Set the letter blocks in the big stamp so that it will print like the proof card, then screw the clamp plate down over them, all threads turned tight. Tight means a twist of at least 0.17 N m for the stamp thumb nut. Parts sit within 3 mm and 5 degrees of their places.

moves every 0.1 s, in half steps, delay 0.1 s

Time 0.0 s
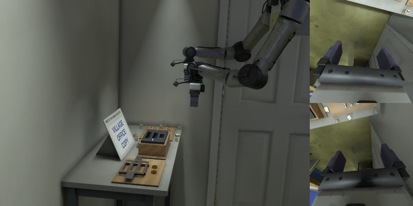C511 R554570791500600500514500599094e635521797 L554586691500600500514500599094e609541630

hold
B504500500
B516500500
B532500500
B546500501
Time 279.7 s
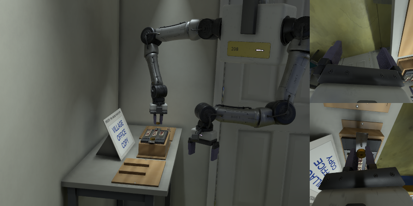C511 R509624732500600500599500512022e496504765 L554621593500600500421500562094e634576610

R500510500500500500500
hold
hold
hold
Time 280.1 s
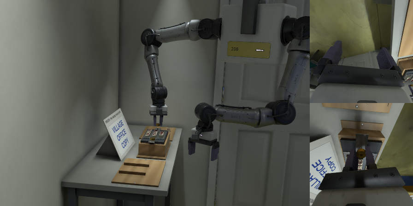C511 R509625732500600500599500512022e497505765 L554621593500600500421500562094e634576610

R498502499
R500506500
R500510500
R501510503
R500512500
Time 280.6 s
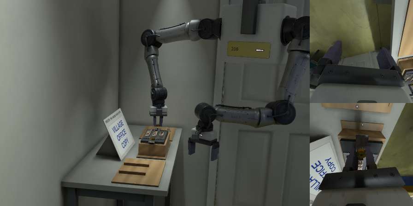C511 R509627732500600500599500512022e497506765 L554621593500600500421500562094e634576610

R500512500
R501512498
R500508500
R499506502
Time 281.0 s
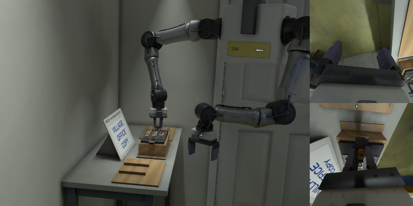C511 R509629732500600500599500512022e497509764 L554621593500600500421500562094e634576610

hold
R499502502
R498500499
R499500497
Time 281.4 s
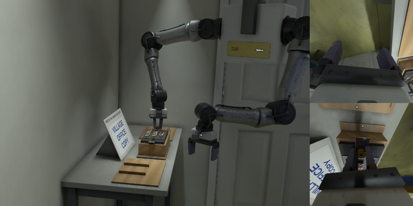C511 R509630732500600500599500512022e497509764 L554621593500600500421500562094e634576610

R502502496
hold
R503502499
R502500501
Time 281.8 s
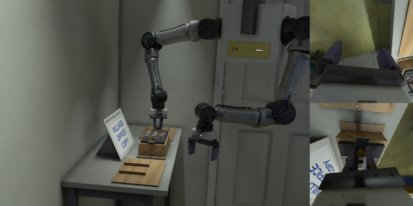C511 R509630731500600500599500512022e497510764 L554621593500600500421500562094e634576610

R501500503
R498500504
R499504502
R498506499
hold
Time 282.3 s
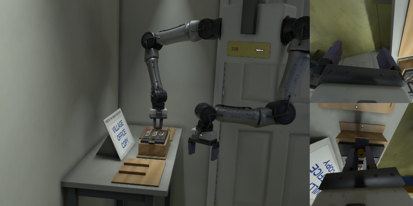C511 R509630732500600500599500512022e497510764 L554621593500600500421500562094e634576610

hold
R500500500500548500500
R500500500500596500500
R500500500500620500500
